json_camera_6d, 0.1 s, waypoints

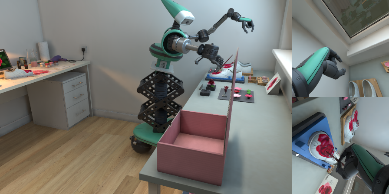R 614 -239 1887, 66 67 -33, 53 -11 84, 0, tips 18 35 107, 19 53 108, 7 44 66, -10 42 59, -22 41 54. L 862 -549 1957, 36 89 28, -92 31 23, 13, tips 15 -27 124, 15 -67 125, 6 -43 74, -10 -40 66, -21 -39 60. Base. Camera 519, -2 -94 -34
{"right": {"position": [0.614, -0.239, 1.887], "rotation": [-0.524, 0.734, 0.432, 0.533, -0.113, 0.838], "gripper": 0.000, "thumb": [0.018, 0.035, 0.107], "index": [0.019, 0.053, 0.108], "middle": [0.007, 0.044, 0.066], "ring": [-0.010, 0.042, 0.059], "little": [-0.022, 0.041, 0.054]}, "left": {"position": [0.862, -0.549, 1.957], "rotation": [-0.114, 0.342, -0.933, -0.925, 0.307, 0.225], "gripper": 0.013, "thumb": [0.015, -0.027, 0.124], "index": [0.015, -0.067, 0.125], "middle": [0.006, -0.043, 0.074], "ring": [-0.010, -0.040, 0.066], "little": [-0.021, -0.039, 0.060]}, "base": [0.000, 0.000, 0.000]}

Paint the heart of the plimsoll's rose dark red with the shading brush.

{"right": {"position": [0.628, -0.239, 1.890], "rotation": [-0.522, 0.732, 0.437, 0.541, -0.112, 0.834], "gripper": 0.000, "thumb": [0.019, 0.038, 0.106], "index": [0.019, 0.049, 0.106], "middle": [0.007, 0.044, 0.066], "ring": [-0.010, 0.042, 0.059], "little": [-0.021, 0.041, 0.053]}, "left": {"position": [0.861, -0.548, 1.956], "rotation": [-0.118, 0.338, -0.934, -0.926, 0.302, 0.226], "gripper": 0.014, "thumb": [0.015, -0.027, 0.124], "index": [0.015, -0.067, 0.126], "middle": [0.006, -0.044, 0.073], "ring": [-0.010, -0.040, 0.066], "little": [-0.022, -0.039, 0.059]}, "base": [0.000, 0.000, 0.001]}
